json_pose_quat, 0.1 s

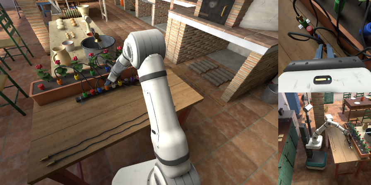R 683 192 884, 24 55 -80, 92 -38 1, 13. Base. Camera 0 130 1447, 69 -16 -71, -23 -97 0
{"arm": {"position": [0.683, 0.192, 0.884], "rotation": [0.170, -0.787, -0.530, -0.264], "gripper": 0.013}, "base": [0.000, 0.000, 0.000]}

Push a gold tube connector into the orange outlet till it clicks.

{"arm": {"position": [0.683, 0.195, 0.869], "rotation": [0.156, -0.813, -0.495, -0.262], "gripper": 0.000}, "base": [0.000, 0.000, -0.001]}
